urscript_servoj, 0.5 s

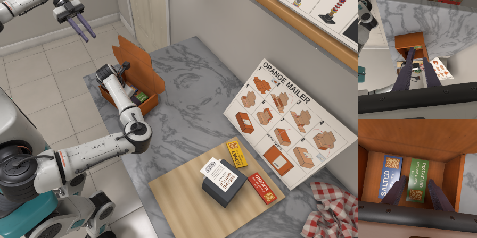R joints 73 17 -83 92 -126 87 74, 535 -33 820, 36 0 -93, 0 -100 0, 61. L joints 90 50 -86 49 -38 92 93, 567 275 1006, 0 -82 -58, 100 1 0, 30. Torso joints 314. Base. Camera 148 -666 1694, 42 39 -82, 67 -74 0
servoj([1.2805, 0.3031, -1.4489, 1.6090, -2.1953, 1.5104, 1.2830]) # right
rq_move(133) # right
servoj([1.5746, 0.8649, -1.5075, 0.8616, -0.6551, 1.6001, 1.6149]) # left
rq_move(195) # left
set_torso([0.314])
set_base([0.000, 0.000, 0.0000])

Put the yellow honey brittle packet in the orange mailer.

servoj([1.3451, 0.3097, -1.3988, 1.6523, -2.1305, 1.5900, 1.2850]) # right
rq_move(136) # right
servoj([1.5748, 0.8653, -1.5075, 0.8626, -0.6551, 1.5999, 1.6153]) # left
set_base([0.000, 0.000, 0.0002])
